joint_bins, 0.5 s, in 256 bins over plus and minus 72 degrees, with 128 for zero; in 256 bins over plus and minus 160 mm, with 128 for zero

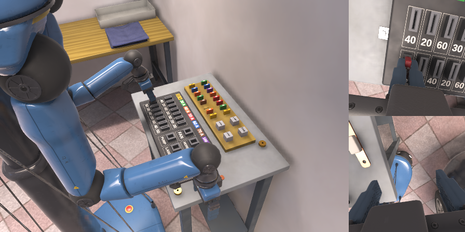R joints 14 -9 117 0 -107 -14, 362 -285 67, 0 0 -100, 0 -100 0, 94. L joints 15 -19 124 3 -93 -15, 353 277 68, 22 1 -98, 0 -100 -1, 8. Torso joints 790. Base. Camera 188 -635 806, 20 70 -69, 94 -34 -7

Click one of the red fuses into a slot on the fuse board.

128 128 128 128 128 128 255 128 128 126 128 130 127 0 128 128 128 128
